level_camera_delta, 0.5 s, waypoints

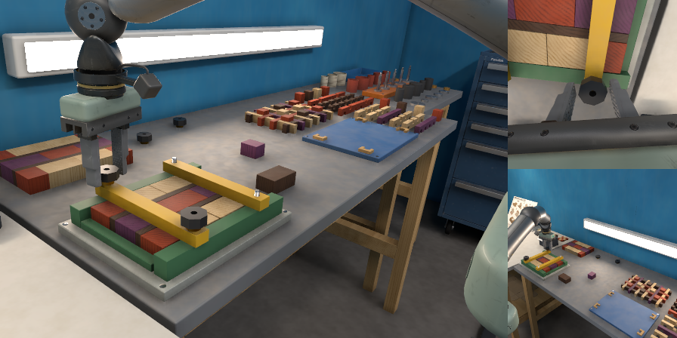R -201 266 596, 0 100 0, -43 0 -91, 44. Base. Camera 351, 3 38 92, 100 -7 0

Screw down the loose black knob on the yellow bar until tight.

R500500500500453500460
